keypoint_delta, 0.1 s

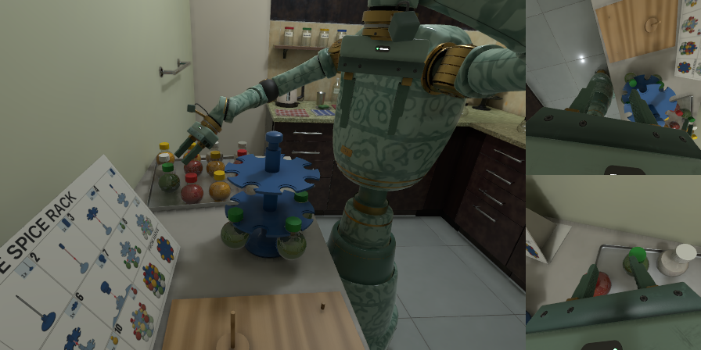R -241 371 904, -63 66 -41, -55 -1 83, 56. L 168 119 461, -1 100 0, -93 -1 37, 60. Base. Camera 510, 2 42 91, 100 -4 0

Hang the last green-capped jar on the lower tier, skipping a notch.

R465503510487499509497499515 L500500500 B500500500
